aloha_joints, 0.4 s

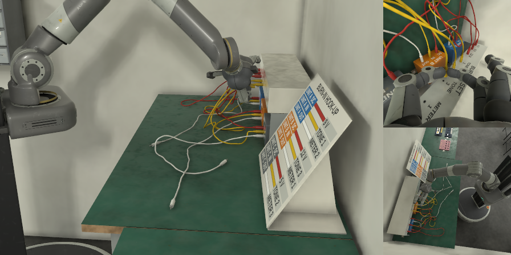R joints 8 40 -28 98 70 75 -157, 747 -142 153, 68 49 -55, 31 49 81, 2, tips 0 -15 159, 30 95 176, 0 9 161, -30 94 176. Torso joints 677. Base. Camera -120 -1391 560, 43 83 -35, 89 -46 0
[0.142, 0.692, -0.489, 1.704, 1.226, 1.305, -2.745, 0.01, 0.000, -0.015, 0.159, 0.030, 0.095, 0.176, 0.000, 0.009, 0.161, -0.030, 0.094, 0.176, 0.677, 0.000, 0.000, 0.000]

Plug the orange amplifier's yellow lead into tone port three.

[0.148, 0.705, -0.483, 1.705, 1.238, 1.304, -2.760, 0.00, 0.000, -0.006, 0.153, 0.030, 0.092, 0.177, 0.000, -0.004, 0.153, -0.030, 0.093, 0.178, 0.677, 0.000, 0.000, 0.000]
